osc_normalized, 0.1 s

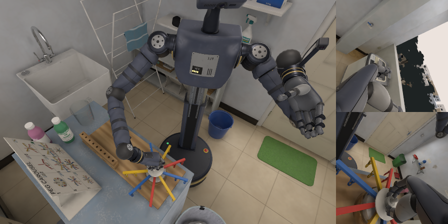R 503 -151 120, 14 17 -97, -49 87 8, 20, tips 12 28 123, 24 62 125, 6 65 126, -10 43 56, -22 42 51. L 516 247 656, 85 -52 4, -50 -80 34, 96, tips 15 12 123, 21 -106 124, 4 -106 125, -13 -107 122, -28 -104 102. Base. Camera 876 -25 1003, -64 -12 -76, -21 98 2

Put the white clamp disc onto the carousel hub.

[-0.001, 0.001, -0.023, 0.000, 0.000, 0.000, 0.89, 0.000, 0.000, 0.000, 0.000, 0.000, 0.000, 0.000, 0.000, 0.000, 0.000, 0.000, 0.000, 0.000, 0.000, 0.000, 0.000, 0.000, 0.000, 0.000, 0.000, 0.000, -1.00, 0.000, 0.000, 0.000, 0.000, 0.000, 0.000, 0.000, 0.000, 0.000, 0.000, 0.000, 0.000, 0.000, 0.000, 0.000, 0.000, 0.000, 0.000]
